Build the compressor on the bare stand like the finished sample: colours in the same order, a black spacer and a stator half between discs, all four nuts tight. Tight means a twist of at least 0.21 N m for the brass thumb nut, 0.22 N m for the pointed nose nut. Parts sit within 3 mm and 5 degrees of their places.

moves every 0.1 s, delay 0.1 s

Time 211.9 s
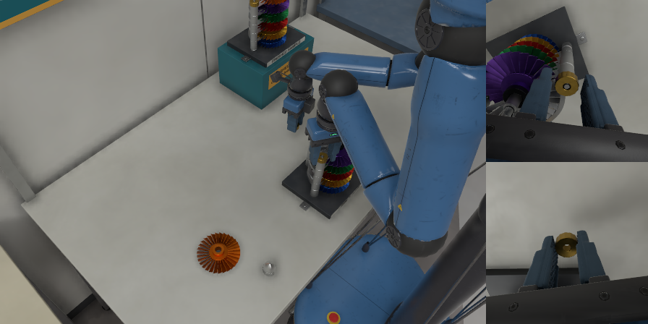C552 R538736473500600500555500583026e612660450 L548706417500600500411500454037e574662342

L500500500500443500500
L500499500500442500500
L501499500500442500500
L501500500500442500500
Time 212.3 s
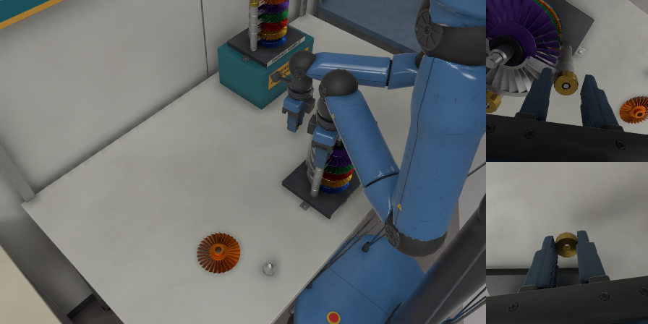C552 R538736473500600500555500583026e612660450 L548706417500600500480500402037e574662343

L500500500500443500500
L500500500501443500500
L500500500501442500500
L500499499500442500500
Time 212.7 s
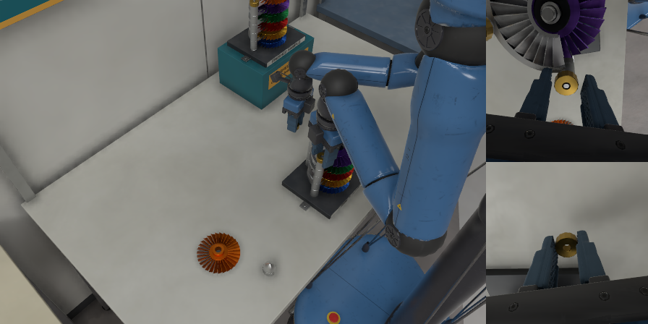C552 R538736473500600500555500583026e612660450 L548706417500600500563500423037e574662342

L500499500500447500463
L500500500500466500500
L500500500500490500500
L500500500500520500500
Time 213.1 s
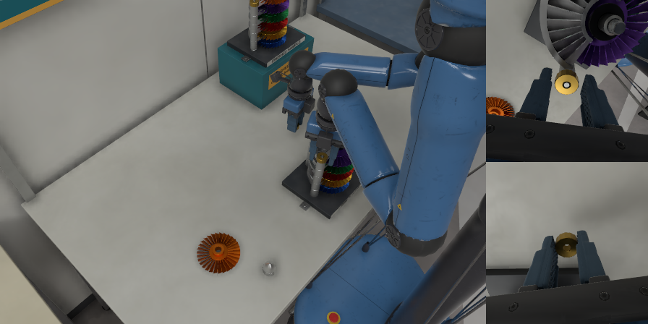C552 R538736473500600500555500583026e612660450 L548706417500600500593500464037e574662343

L501500500500545500500
L501500500500555500500
L501500500500557500500
L501500499500556500500
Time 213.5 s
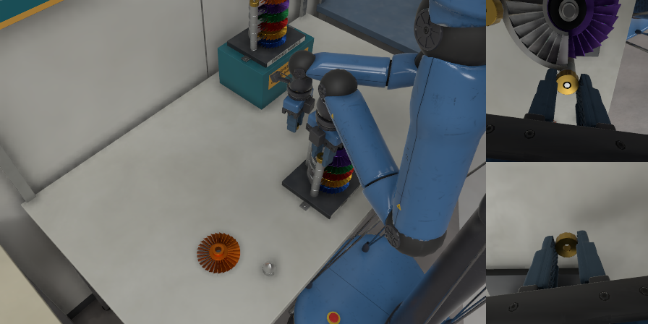C552 R538736473500600500555500583026e612660450 L548706417500600500542500409026e574662343

L501500499500556500500
L501500499500556500500
L501500499500556500500
L501500499500556500500
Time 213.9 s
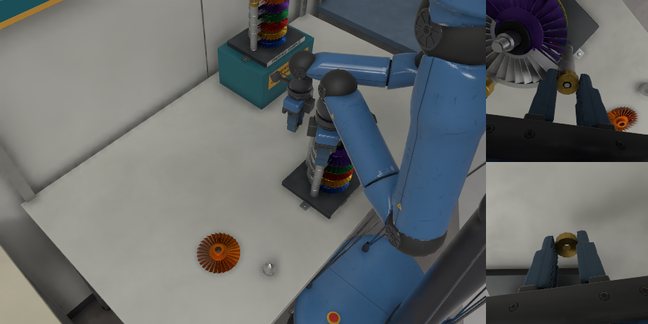C552 R538736473500600500555500583026e612660450 L548706417500600500458500409026e574662343

L501500499500556500500
L501500499499556500500
L501500498499556500500
L501500498500556500500
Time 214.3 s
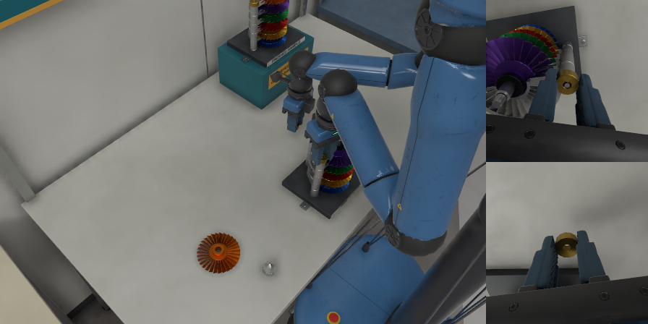C552 R538736473500600500555500583026e613660450 L548706417500600500404500474026e574662343

L501500498500556500500
L501500498500556500500
L501500498500556500500
L500500498500556500500
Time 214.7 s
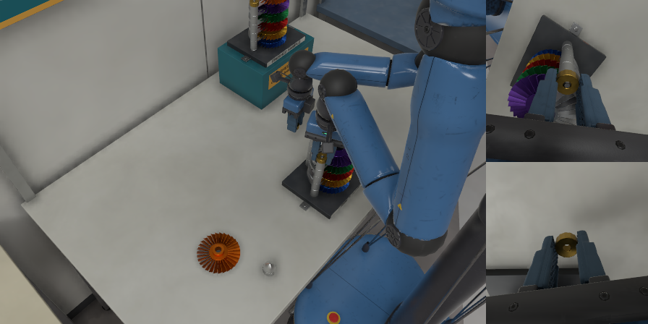C552 R538736473500600500555500583026e613660450 L548706417500600500417500556026e574662343

L500500498500557501500
L500500498500556501500
L500500499500556500500
L500500499500557500500
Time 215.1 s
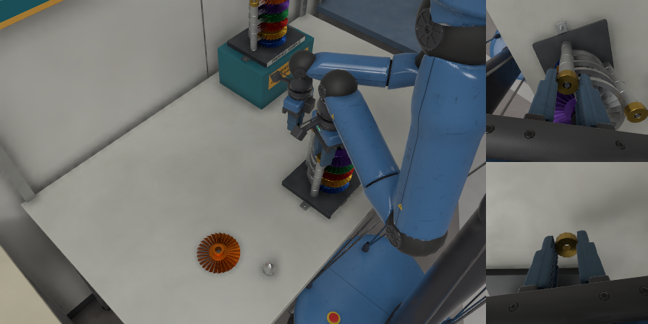C552 R538736473500600500555500583026e612660450 L548706417500600500489500599026e574662343

L500500499500553501500
L501500499500534500500
L501500499500512500500
hold
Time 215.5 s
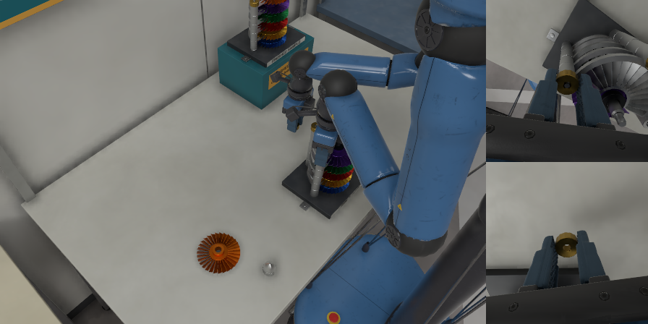C552 R538736473500600500555500583026e612660450 L548706417500600500539500592027e574662342

hold
L500500499500511500500
L500500499500520500500
L500499499499514500500
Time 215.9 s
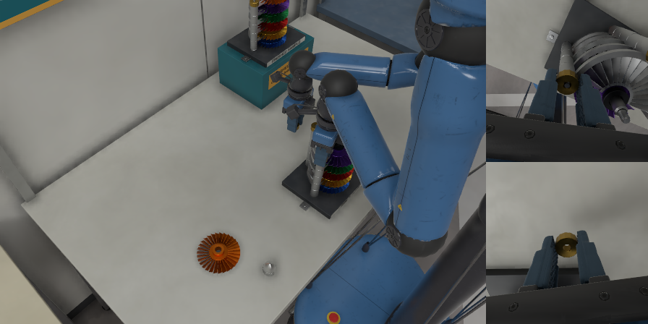C552 R538736473500600500555500583026e612660450 L548706417500600500552500586027e574662342

L500499499499506500500
hold
hold
L500499499500501500517
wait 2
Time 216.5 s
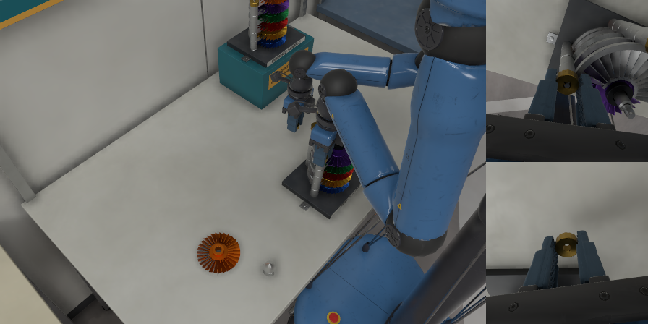C552 R538736473500600500555500583026e612660450 L548706417500600500555500583027e574662343

hold
hold
L500500500
R504498501 L500498501
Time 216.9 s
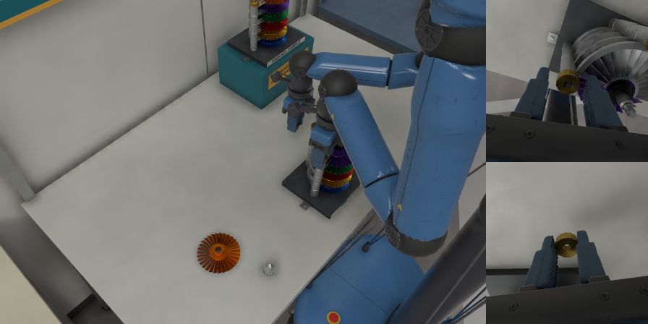C552 R538736472500600500555500583026e612660450 L548706416500600500556500583044e574662343

R511496504500502500500 L500494501501500501500
R522494509500505500500 L501488500503500501500
R535490513501508500500 L501483499503500501500
R544487515501509500500 L500483500503500501500
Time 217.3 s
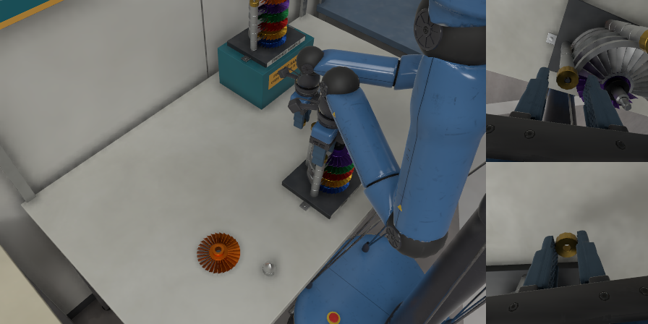C552 R547733476500600500561500579026e622662449 L548701417499600503556498583044e574661342

R546486516500510500500 L501487500503500501500
R539489514500509499500 L501492500
R527493510500506499500
R514496506500503499500
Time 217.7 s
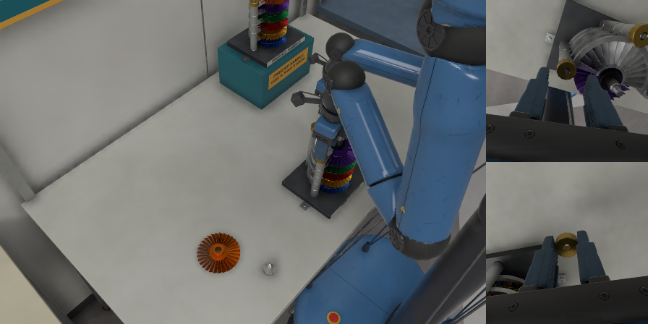C552 R564728482499600500571500571026e635664445 L548697417498600506556496583044e575661341

hold
R501500501
hold
hold
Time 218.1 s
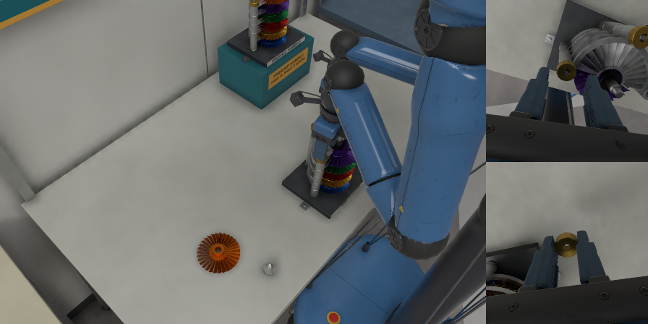C552 R565728483500600500571500570026e635664445 L548697417498600505556496583044e575661341

hold
hold
L500499500
hold
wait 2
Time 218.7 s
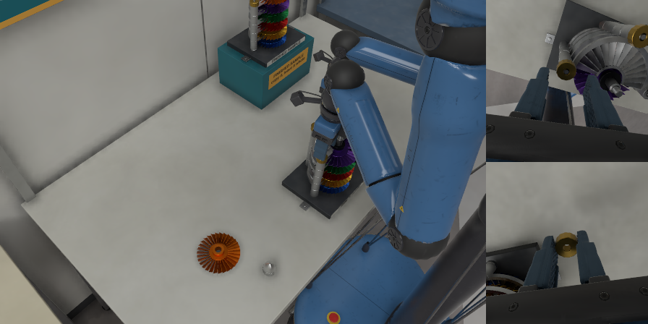C552 R565728483500600500571500570026e635664445 L548697417498600506556496583044e575661341

B497500500
B487500500
B473500500
B461500500
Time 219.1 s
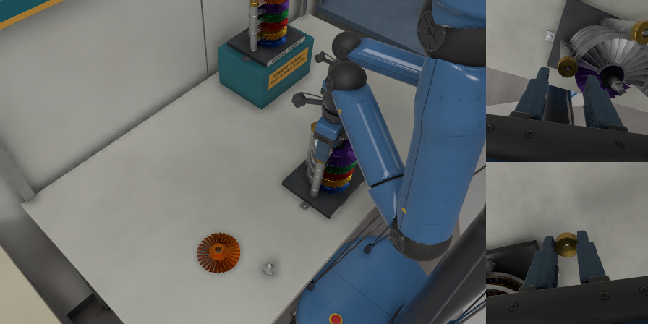C552 R569729480501600500571500570026e640664441 L551698414499600505556497583044e579661337

B451500501
B444500501
B441500500
B443500500
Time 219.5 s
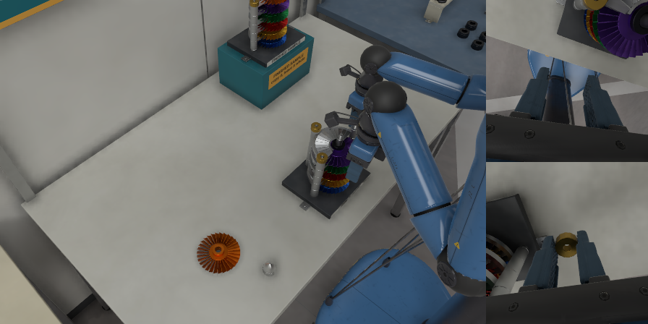C552 R588728462500600501571500570026e657664424 L570697396498600506556496583044e597661321

B448500501
B455500500
L498501502 B465500500
R498500501 B478500500
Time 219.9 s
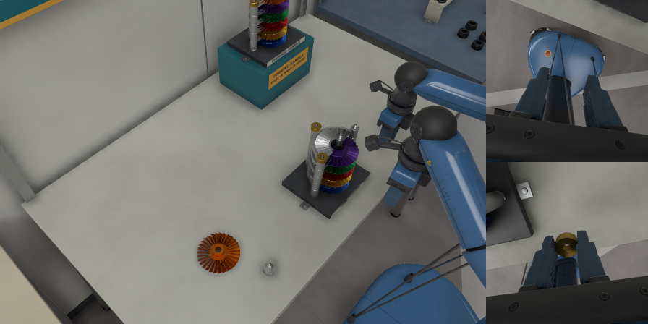C552 R603728448500600501571500570026e672664410 L586697382498600506556496583044e612661307

hold
hold
hold
hold
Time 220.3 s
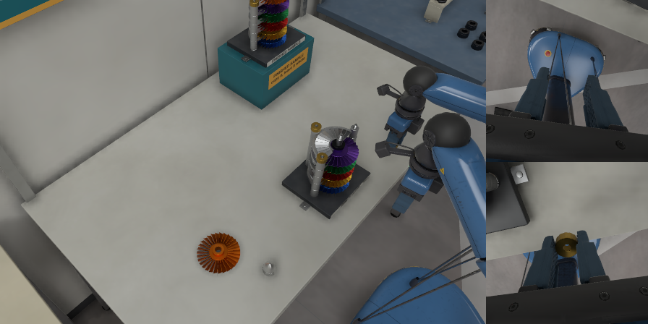C552 R603728447500600500571500570026e674664409 L586697381498600506556496583044e613661305

hold
hold
hold
hold
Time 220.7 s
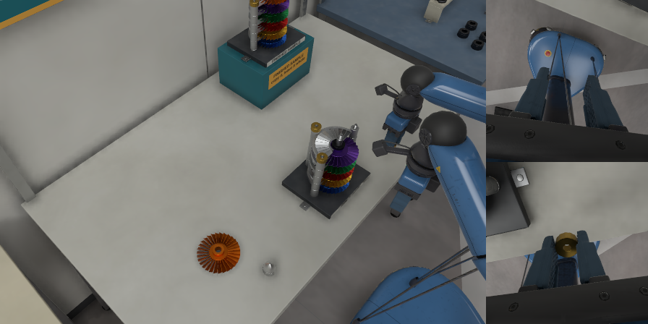C552 R604728447500600500571500570026e674664409 L587697380498600506556496583044e613661305

hold
hold
R496493502500499500500 L490503503502499501500
R493483504 L480507504504498502500
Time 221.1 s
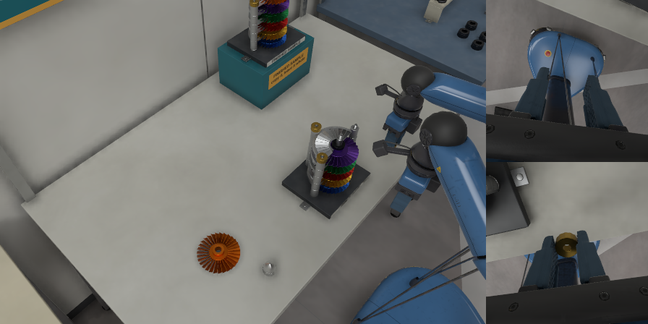C552 R603727447500600500571500571026e673664409 L585698382498600507555496583044e614661305

R488471507500497500500 L465513506506496503500
R483460509499496500500 L451518509508495505500
R478453512499495500500 L441521511509494507500
R475452512500495500500 L436522512509494509500
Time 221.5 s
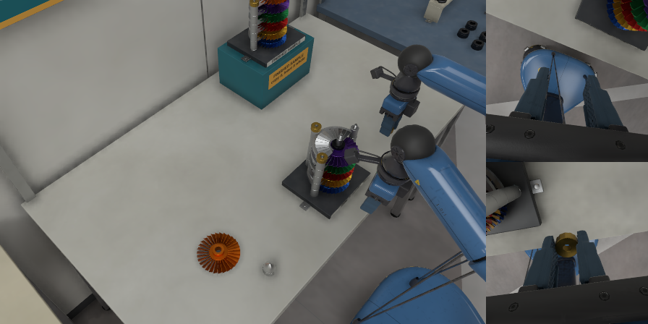C552 R596710451499600500566500575026e665663414 L565705385490598518550489586044e617662312

R472461505500495499500 L434522512509493511500
R471472495500495499500 L434522510508493512500
R471488483500495500500 L435522504507493513500
R472501476500495500500 L436521498505493514500
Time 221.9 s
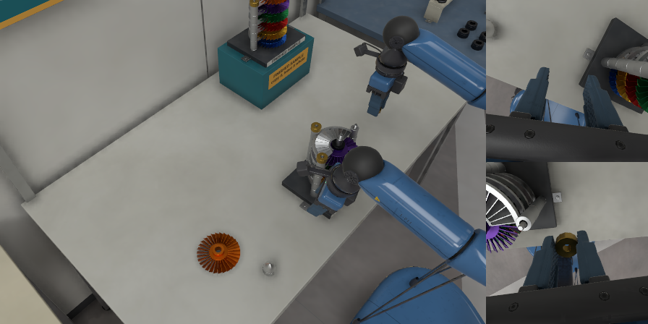C552 R583698449500600500560500580026e653660418 L535716389472592527542486590044e612664321

R478505478 L436521491504492514500
R486505485500498501500 L436521486503492515500
R494503493 L436521483501492515500
L437521482500491515500
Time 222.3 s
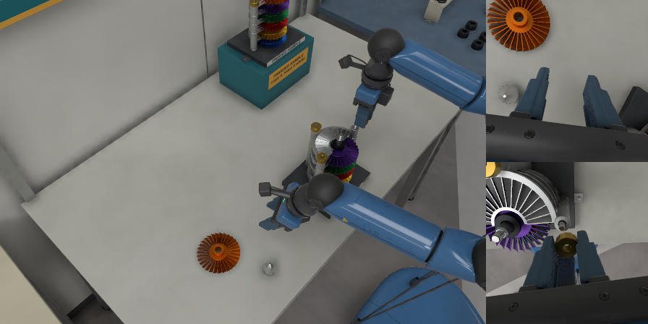C552 R576700442500600500557500582026e649659416 L506726384451583526534491594044e604664328

L440520483499491515500
L446517484497492513500
R500500500 L460512488497494510500
L475508492498496507500
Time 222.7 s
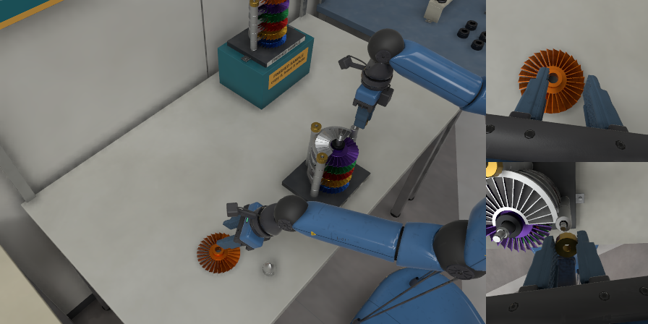C552 R576700443500600500557500582026e650659416 L483733377434573517524499597044e590663335

L489503496
L498500499
hold
hold
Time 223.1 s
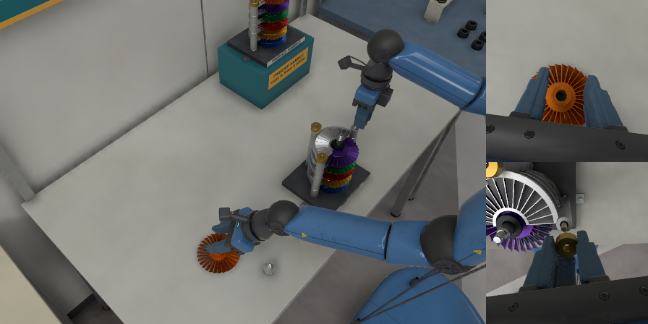C552 R576700442500600500557500582026e650659417 L480734376431571516522500597044e588662335

hold
hold
L499500500
L499500499
hold
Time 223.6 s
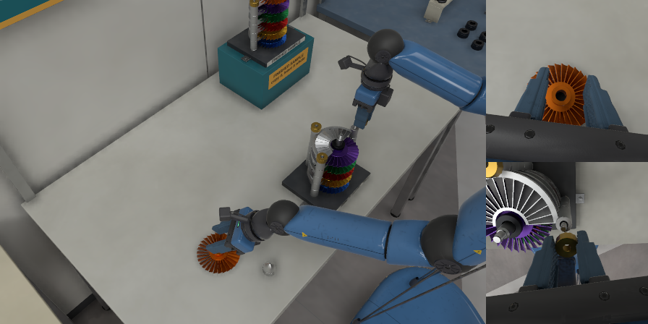C552 R576700443500600500557500582026e650659417 L480734376431571516522500597044e587662336

hold
hold
R496500502 L501506500
R492501504 L501513499
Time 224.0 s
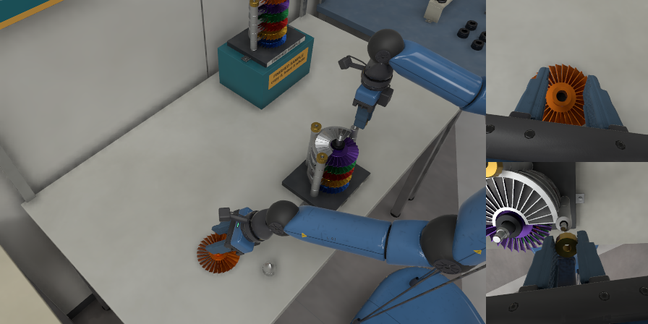C552 R575700443500600500557500582026e649659417 L480736376431571516522500597044e587662336

R493503504 L501519499
R495505503 L501522499
R498508501 L501517500
R500510500 L501510500501500500460
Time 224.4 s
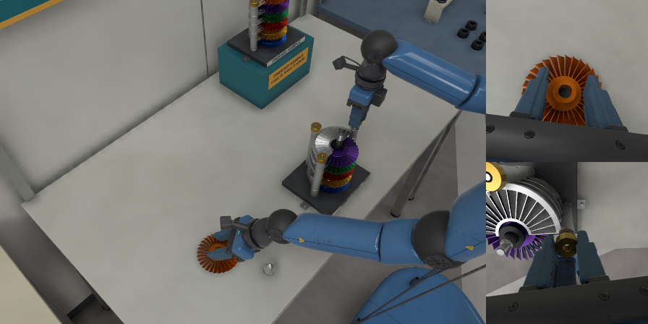C552 R573703444500600500557500582026e647658418 L480744375431571516522500597044e583661337

R501508499 L501505500501500500460
R500506500 L500501500500500500460
R500503500 L500500500
L500501500500500500466
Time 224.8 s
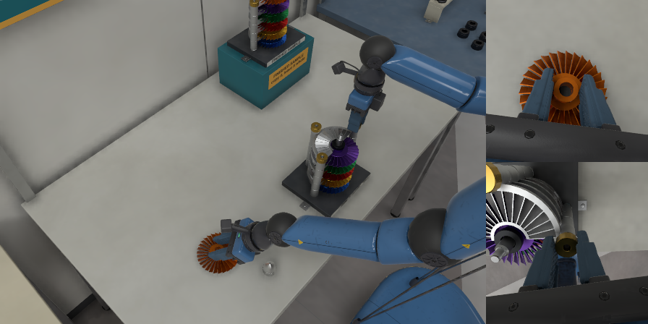C552 R573705444500600500557500582026e647658417 L480745375431571516522500597029e582661338

L500501500
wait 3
R500501500499525500500 L500489500
R500501500499549500500 L500477500
R500501500500557500500 L499471500
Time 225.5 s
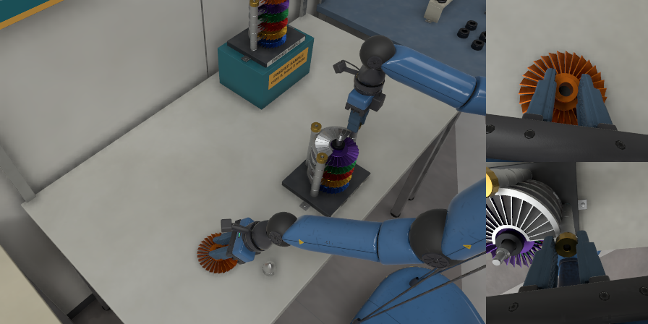C552 R573705444500600500577500564026e648658417 L480742375431571516522499597029e585662336

R500501500500558500500 L500473500
R500501500500558500500 L500484500
R500502499500558500500 L500495501
R500502499500558500500
